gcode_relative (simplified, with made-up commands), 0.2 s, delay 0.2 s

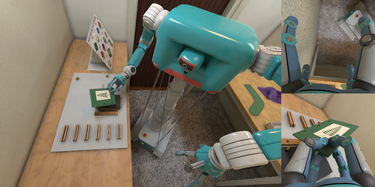R 324 -349 130, 100 -3 -6, -4 -99 -14, 2, tips 0 -7 122, 8 0 120, 0 9 120, -8 0 122. L 518 180 298, 0 0 -100, 0 -100 0, 126, tips 0 73 123, 73 0 123, 0 -73 123, -73 0 123. Base. Camera 714 -18 793, -57 -20 -79, -48 87 13

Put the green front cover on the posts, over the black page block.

T1 G91 G1 X-18.0 Y-0.1 Z-10.7 A6.9 B-0.4 C-3.5 S0.0
T2 G91 G1 X-0.3 Y0.0 Z0.1
